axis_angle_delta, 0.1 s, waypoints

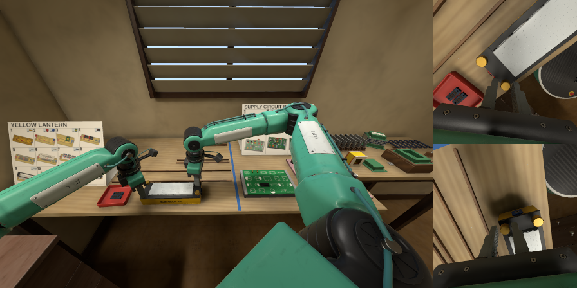R 512 -252 70, 0 -1 -100, -75 67 0, 25. L 594 -40 70, 0 0 -100, -100 -5 0, 25. Base. Camera 126 -55 548, 66 -50 -56, -61 -80 0

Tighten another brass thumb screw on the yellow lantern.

right position: 0.0 0.0 0.0; rotation: 0.28 0.14 -0.95 0.2; gripper: 2.5
left position: 0.0 0.0 0.0; rotation: 0.21 0.13 -0.97 0.2
base: 0.0 0.0 0.0
